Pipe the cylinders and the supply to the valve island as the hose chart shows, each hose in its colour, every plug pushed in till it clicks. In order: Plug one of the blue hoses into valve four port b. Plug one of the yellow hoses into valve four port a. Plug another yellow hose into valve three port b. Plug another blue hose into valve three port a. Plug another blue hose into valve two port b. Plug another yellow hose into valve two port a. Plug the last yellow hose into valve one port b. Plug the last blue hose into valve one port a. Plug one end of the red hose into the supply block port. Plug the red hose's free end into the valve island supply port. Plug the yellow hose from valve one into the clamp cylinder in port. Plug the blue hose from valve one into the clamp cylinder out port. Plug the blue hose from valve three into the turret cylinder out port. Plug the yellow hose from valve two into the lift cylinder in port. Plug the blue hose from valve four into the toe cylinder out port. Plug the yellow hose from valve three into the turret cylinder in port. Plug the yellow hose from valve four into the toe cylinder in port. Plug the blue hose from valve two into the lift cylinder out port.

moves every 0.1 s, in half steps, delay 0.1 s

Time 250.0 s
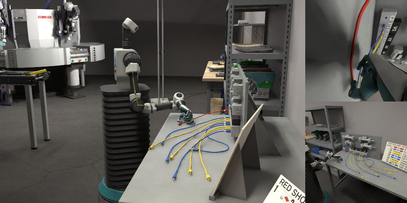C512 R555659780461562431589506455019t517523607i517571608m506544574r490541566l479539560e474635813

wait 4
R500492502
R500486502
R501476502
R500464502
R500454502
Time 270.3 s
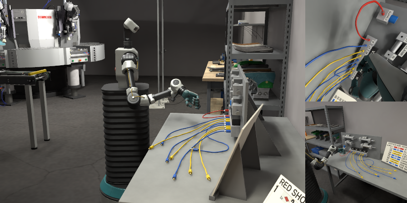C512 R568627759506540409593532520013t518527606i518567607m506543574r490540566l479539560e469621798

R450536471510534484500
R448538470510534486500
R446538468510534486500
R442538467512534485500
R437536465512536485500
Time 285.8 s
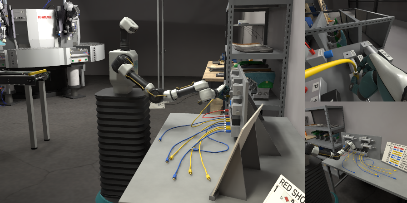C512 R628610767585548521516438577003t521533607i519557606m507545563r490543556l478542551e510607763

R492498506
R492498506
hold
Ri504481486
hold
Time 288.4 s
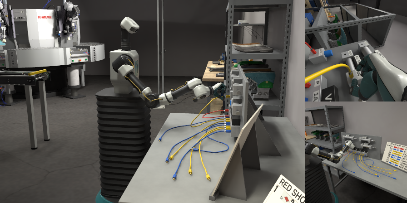C512 R618606761584553511527441577013t517527607i517567608m507544574r490540566l478539559e500616761

R429496455491524510500
R420500449490528514500
R418506448490532514500
R420510449490534514500
R422516451490534516500
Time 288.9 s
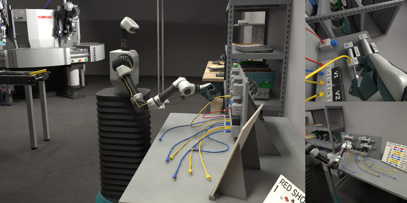C512 R599608748578561488549451572013t517527607i517567608m507544574r490540566l478539559e485624756

R424518452490534516500
R427518455488536515500
R428518457488536515500
R428520459489534518500
R428524459489534518500
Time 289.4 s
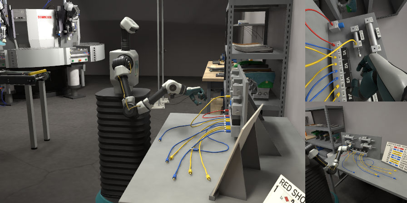C512 R579613734561569460575465556013t517527607i517567608m507544574r490540566l478539559e468629753

R427524461487534517500
R427524461488536515500
R427524463490536516500
R425528462489536518500
R423530462489536518500
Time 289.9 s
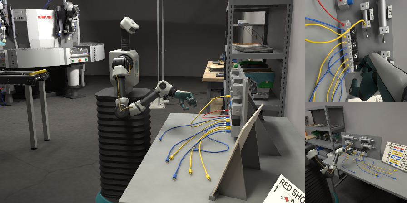C512 R559620723536571439593481532013t517527607i517567608m507544574r490540566l478539559e455630752

R421530461487534517500
R417532460487534517500
R415536460489536518500
R413542461489534518500
R413544461490532516500
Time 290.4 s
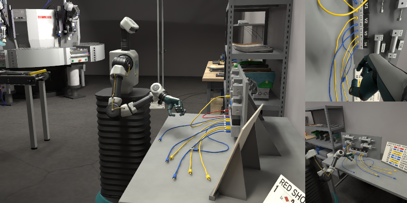C512 R537628712505567426600496503013t517527607i517567608m507544574r490540566l478539559e441629751

R411548461490528514500
R416552464493524513500
R429558472496516509500
R447564480
R468550490
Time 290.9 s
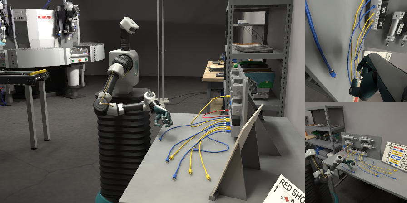C512 R515642702483562423598506483013t517527607i517567608m507544574r490540566l478539559e422618743

R486524497
hold
hold
hold
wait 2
R506498501
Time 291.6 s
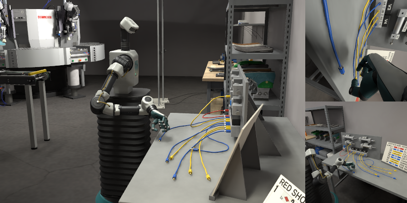C512 R512647701483562423598506483013t517527607i517567608m507544574r490540566l478539559e417615742

R508498502
hold
hold
hold
R500520502
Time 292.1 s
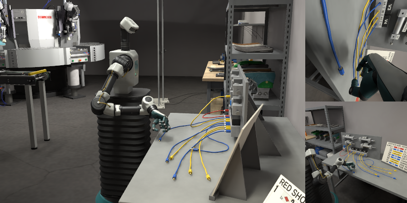C512 R512647701483562423598506483013t517527607i517567608m507544574r490540566l478539559e418616743

R497540503
R499548504498500500500
R501546504
R500538502
R500526502
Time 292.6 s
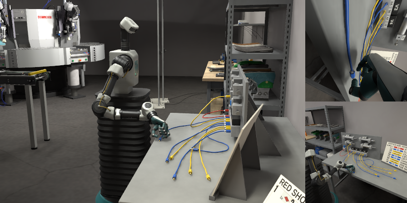C512 R512658701483561423598506483013t517527607i517567608m507544574r490540566l478539559e418623752

R502514500
hold
hold
Rt500505500i500495500
hold
R500502502i501495500
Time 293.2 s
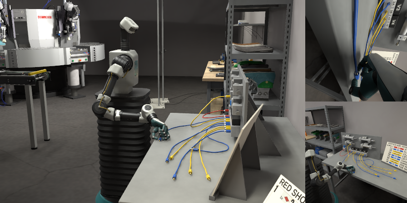C512 R512660701484561423598505483011t517528607i517566608m507544574r490540566l478539559e418624754

Rt500502500i501495500
Ri501495500
Rt500502500i500495500
Rt501502498i501496498
Rt501510494i502490494m500500497r500500498l501500498
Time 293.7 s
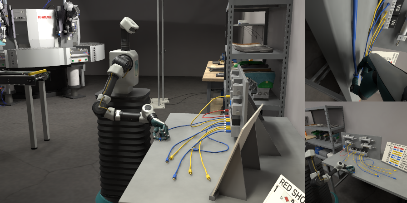C512 R512660701484561423598505483005t517532607i518560608m507544574r490540566l478539559e418624754

Rt502517489i503483489r500500497
Rt502519489i504482489m500500497r500500497l501501497
Rt502520489i503481489m500500497r500500497
Rm500500497r500500497l501500498
Rt502520488m500500497r500500497l500500498
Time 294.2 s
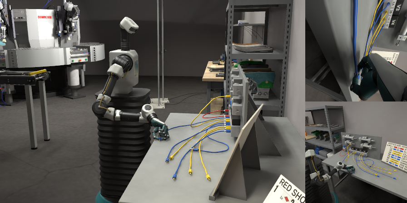C512 R512660701484561423598505483002t518534606i519559607m507544570r490540563l479540556e418624754

Rm500500497r500500497l500500498
hold
Ri503481487m500500497r500501497l500501498
hold
hold
R498496500t502520487m500501498r500501499l500501499
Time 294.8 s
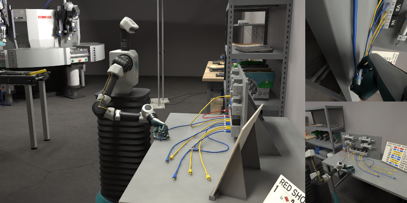C512 R512660701484561423598505483002t518534607i519559608m507544565r490541557l478541552e418624754

R498490500
R500480500
R503472503t502516490i503484490m500501499r500501499l500501499
R503462503t501512493i501488493m500501498r500501498l500501498
R503454503t500509495i501491496m500501499
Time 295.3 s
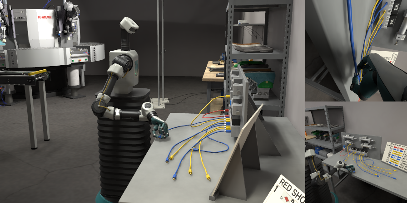C512 R512656701483561423598506483003t518534607i518559608m507545562r490542556l478542551e418622751

R508446500r499501499
R515444500m500500501l500500501
R528438497
R536438495
R528458497
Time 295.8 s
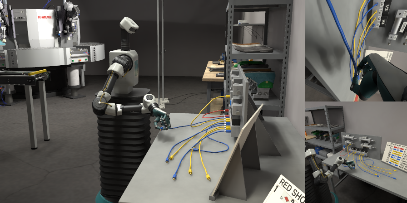C512 R516642700483561423598506483003t518534607i518559608m507546562r490543555l478543550e420617742

R513482499
hold
hold
hold
hold
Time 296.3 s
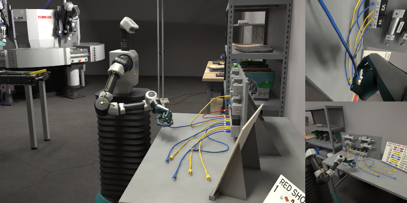C512 R518639700483561423598506483003t518534607i518559608m507546562r489543555l478543551e424617740

B500503501
B499510505
B498521510
B497533514
B497542518
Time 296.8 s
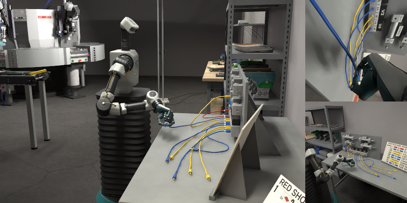C512 R521639706485562423599506485003t518534607i518559608m507546562r489543555l478543551e426617745

B496551522
B495556525
B494560527
B494561528
B494561527
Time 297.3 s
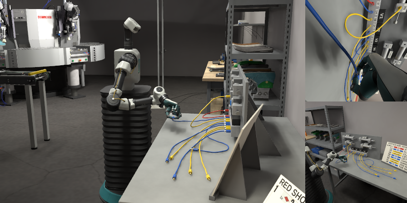C512 R536639743492561421600506494003t518534607i518559608m507546562r489543555l478543551e437618770

B495558526
B495552523
B496545520
B497536516
B498526512
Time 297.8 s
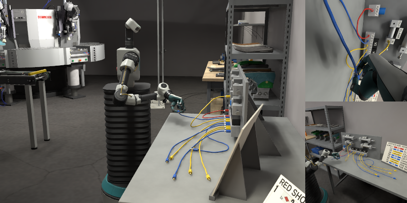C512 R547639781499561421600506503003t518534607i518559608m507546562r489543555l478543551e447616801

B499514506
hold
Rt501508495i502490494l501499500
hold
hold
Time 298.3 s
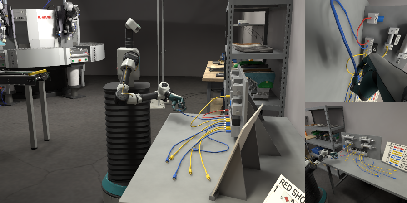C512 R548639784500562421600506504003t518534606i518558608m507546562r489543555l478542551e448616804

hold
hold
hold
hold
hold
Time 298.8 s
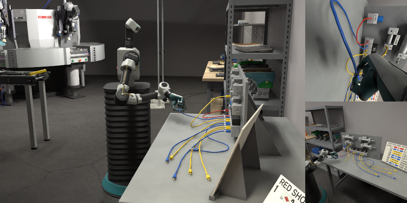C512 R548639785500561421600506504004t518534606i518558608m507546562r489543555l478542550e448617805

R501498502
R503496503
R525482508497492505500
R550466513493482511500
R564456514490476516500
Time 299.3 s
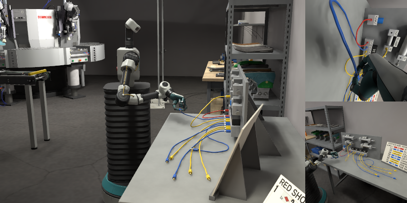C512 R551637785501560420599508508004t518534606i518558608m507546562r489543555l478542550e449618806

R565454512489472518500t501511494i502489494
R559454513489470518500t501514493i502487493
R553452511489470518500t501516491i503486491
R549454510489470520500t502518490i504484489
R547456510489472520500t502519488i504482487
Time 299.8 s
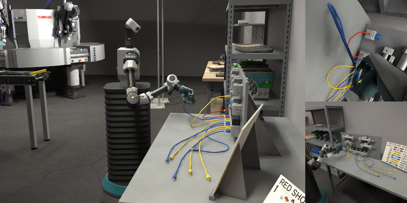C512 R568624788514553416590528533003t518534606i518558608m507546562r489543555l478542550e471624812

R547456512489470518500t502520488i504481487
R545458511489470518500
R545460511489470518500
R545462511489470518500
R547462512489470520500
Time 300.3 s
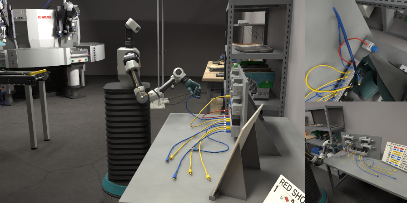C512 R580615790527548417574545550003t518534607i519558608m507546562r489543555l478542550e485624816

R549466510489470520500
R553470511489472518500
R555476512489472518500
R557482512489470520500
R559488511489470520500
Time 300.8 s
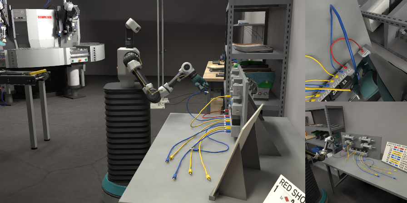C512 R594608792540546421550561561003t518534607i519558608m507546562r489543555l478542550e505619824

R564496508489470518500
R569500505489470518500
R572506502489472518500
R574510500490474516500
R569512497493480511500
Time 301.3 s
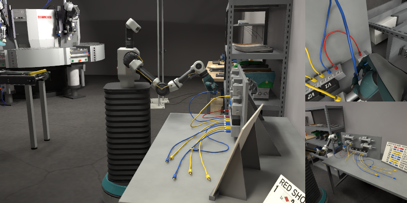C512 R613609793552547429521574564003t518534607i519558608m507546562r489543555l478542550e522609833

R557510494495488505500
R534506496
hold
R498496501500500500500i504482488
Rt502515492i502486491m500500499
